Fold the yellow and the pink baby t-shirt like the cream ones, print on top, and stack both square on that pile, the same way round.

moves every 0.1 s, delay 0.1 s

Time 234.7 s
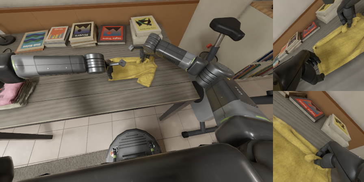C562 R512619379500600500486500599000t515539626i522553626m504551626r487547622l472550609e577573305 L461613341500600501514501401038t515479624i521427626m504427625r488426622l473424609e391545281 E491552

hold
hold
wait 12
R499499498499500500500
R499496498497500500500
R499493499495500499500
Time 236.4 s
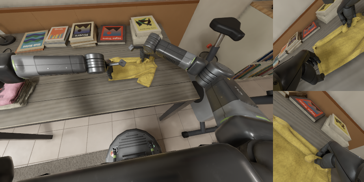C562 R512618379500600498486502599000t515540625i521554627m502550626r487547622l472549609e577572305 L461613341500600501514501401038t515479624i521427626m504427625r488426622l473424609e391545281 E491552

R499491499493500499500
R498490498492500499500
R498490497491500498500
R499491498491500498500
R499492498491500498500
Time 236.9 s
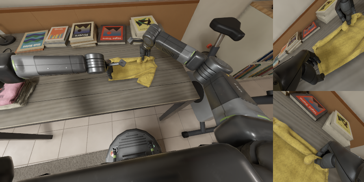C562 R512614379502599485486516598000t515540625i521554627m502550626r487547622l472549609e572568308 L461613341500600501514501401038t515479624i521427626m504427625r488426622l473424609e391545281 E491552

R500493497491500499500
R500493496491500499500
R500494496490500499500
R500494496491500498500
R500495496491500498500
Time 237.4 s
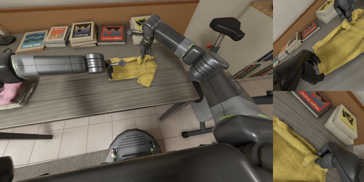C562 R512610377504595469487531594000t515540625i521553627m502550626r487547622l472549609e567564310 L461613341500600501514501401038t515479624i521427626m504427625r488426622l473424609e391545281 E491552

R500496496492500498500
R500497496494500499500
R500499496496500499500
R500499496
hold
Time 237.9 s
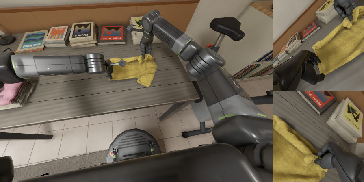C562 R513609376506591460488541591000t515540625i521553627m502550626r487547622l472549609e563562311 L461613341500600501514501401038t515479624i521427626m504427625r488426622l473424609e391545281 E491552

hold
R499500498
hold
R499500499
R499500501
R498500504501500501500
R498500507
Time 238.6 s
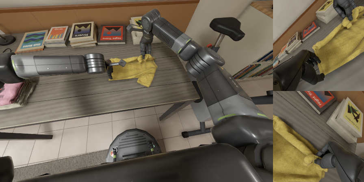C562 R512609377506591460488540591000t515540625i521553627m502550626r487547622l472549609e562562311 L461613341500600501514501401038t515479624i521427626m504427625r488426622l473424609e391545281 E491552

R498500509502500500500
R498500510503500500500
R497501511504500500500
R498501511505500501500
R498502511505500501500
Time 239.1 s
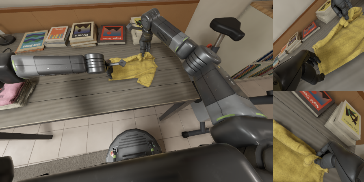C562 R512610384505593464487536592000t515540625i521553627m502550626r487547622l472549609e557561312 L461613341500600501514501401038t515479624i521427626m504427625r488426622l473424609e391545281 E491552

R498503512506500501500
R498505512507500501500
R498507509508500501500
R499509503507500501500e498505499
R500510495506500500500e506507498
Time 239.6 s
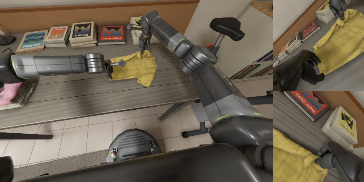C562 R511612391503597474486526596000t515540625i521554627m502550626r487547622l472549609e557562312 L461613341500600501514501401038t515479624i521427626m504427625r488426622l473424609e391545281 E491552

R500510490505500500500
R500509487504500501500
R500506488503500501500
R500503489503500501500
R499502491
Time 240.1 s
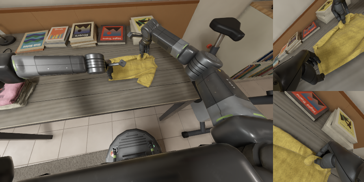C562 R511617388503598482486518597000t515540625i521554627m502550626r487547622l472549609e565566310 L461613341500600501514501401038t515479624i521427626m504427625r488426622l473424609e391545281 E491552

R499501495
hold
hold
hold
R499498497498500499500
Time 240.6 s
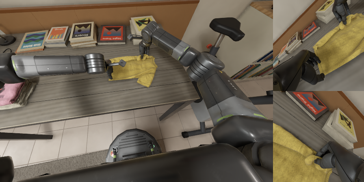C562 R511617387502599483486517598000t515540625i521554627m502550626r487547622l472549609e565566310 L461613341500600501514501401038t515479624i521427626m504427625r488426622l473424609e391545281 E491552

R499496497495500499500
R499494496493500499500
R500493496491500499500
R500492494489500498500
R500492494487500498500
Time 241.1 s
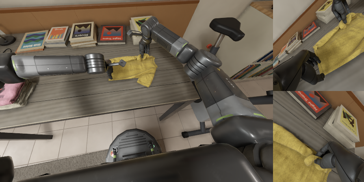C562 R511615386504595470487530594000t515540625i521554627m502550626r487547622l472549609e559563311 L461613341500600501514501401038t515479624i521427626m504427625r488426622l473424609e391545281 E491552

R500493492488500498500
R500493492489500498500
R501495491492500498500
R500496491494500499500
hold
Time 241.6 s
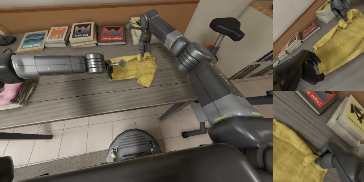C562 R512612383507589455488545588000t515540625i521554627m502550626r487547622l472549609e550558313 L461613341500600501514501401038t515479624i521427626m504427625r488426622l473424609e391545281 E491552

hold
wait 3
R501499493t504535482i498480491m503492495r500502500l499502500
R501499492t502515493i499495497m502503498r500508500l499508501
R501500491t500490499i500512499m500517501r499524502l499519501
R500500490t500481500i500518499m501518500r499522500l500521500
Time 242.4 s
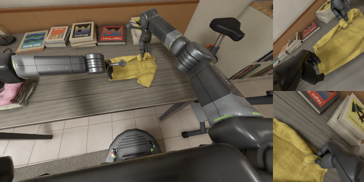C562 R512611382507588454488547588000t515541624i521555626m503553625r487552622l471554610e551559313 L461613341500600501514501401038t515479624i521427626m504427625r488426622l473424609e391545281 E491552

R500499489t500477500i500518498m502515499r501516500l501514499
R501499489502500500500t500486500i500510499m502510499r501507499l501507499
R501499489504500501500t500496500i500503500m500505500l501504499
R501500489505500501500
R500499490505500501500
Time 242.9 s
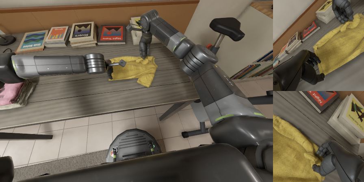C562 R512612379506590457488543589038t515521624i521573625m504573625r487573622l472574609e559562312 L461613341500600501514501401038t515479624i521427626m504427625r488426622l473424609e391545281 E491552

R500498490507500501500i500499500
R501498490508500501500e519505496
R501498489509500501500
R501496490510500501500
R500495490510500502500
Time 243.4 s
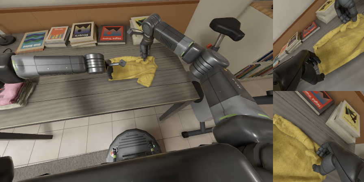C562 R513611375505595470487531594037t515521625i521572625m504573625r487573622l472575609e570564309 L461613341500600501514501401038t515479624i521427626m504427625r488426622l473424609e391545281 E491552

R500494491509500502500
R500495492508500501500
R499497494506500500500
hold
hold
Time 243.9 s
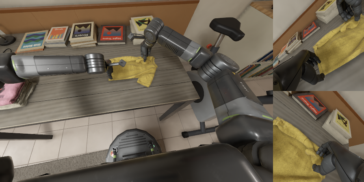C562 R513609373503599483487517598037t515521625i521572625m504573625r487573622l472575609e576565307 L460613341500600501514501401038t515479624i521427626m504427625r488426622l473424609e391545281 E491552

hold
R501502499502500501500t500506500i500496500m500495500r500494500l500495500
R502504499505500501500
R504508499507500501500i500496500m500495500
R504511499508499501500t500504499m500499500
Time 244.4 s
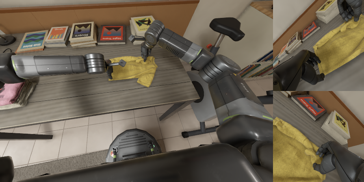C562 R514610374502599489486511598027t515527625i521568625m504568625r487568622l472570609e579567306 L461613341500600501514501401038t515479624i521427626m504427625r488426622l473424609e391545281 E491552

R503513499508500501500t500510497i500495499m500497499
R502514499507500501500t500499500i500499500m500499500
R500514498505500501500
R501514498503500500500
R499511498502500500500
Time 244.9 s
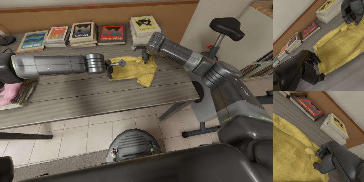C562 R515617374500600499486501599025t515527624i521566625m504567625r487567622l472570609e583572303 L460613341500600501514501401038t515479624i521427626m504427625r488426622l473424609e391545281 E491552

R499508498
R499504498
hold
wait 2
Rt500505500i500496500m500495500r500494500l500495500
hold
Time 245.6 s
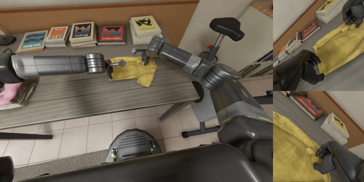C562 R515619374500600500486500599025t515527624i521567625m504567625r487567622l472570609e583573302 L460613341500600501514501401038t515479624i521427626m504427625r488426622l473424609e391545281 E491552

Rt500505500i500496500m500495500r500494500l500495500
Rt500505500i500496500m500495500r500494499l500495500
Ri500496500m500495500r500494500l500495500
Rt500504500i500495500m500494500r500494500l500495500
Rt500505500i500495500m500494500r500495500l500495500
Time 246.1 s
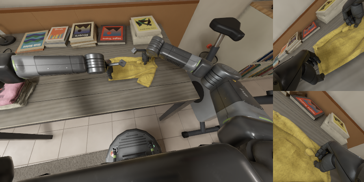C562 R515619374500600500486500599010t515534625i521560625m504558626r487557622l472561609e583573302 L460613341500600501514501401038t515479624i521427626m504427625r488426622l473424609e391545281 E491552

Rt500505500i500495500m500494500r500494500l500495500
Rt500505500i500495500m500494500r500494500l500495500
Rt500506500i500494500m500494500r500494500l501495500
Rt500507499i500493499m500494499l501495500
Rt500508499i500493498l500495500
